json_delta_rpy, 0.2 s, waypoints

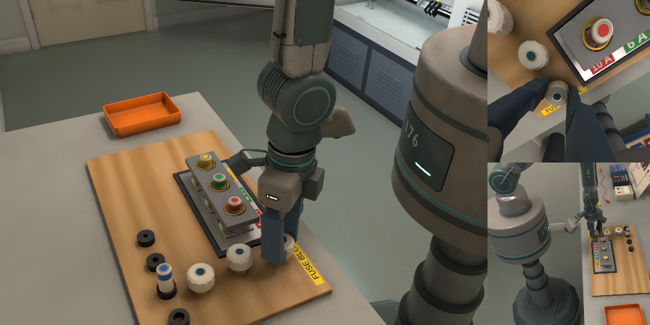R 408 78 44, -1 0 -100, -61 -79 1, 36. Camera 569 567 566, -15 -79 -60, -98 19 0

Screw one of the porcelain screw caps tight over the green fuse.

{"arm": {"position": {"x": 6.3, "y": -10.6, "z": 47.6}, "rotation": {"roll": 0.0, "pitch": -0.2, "yaw": -0.5}, "grip": 0.29}}
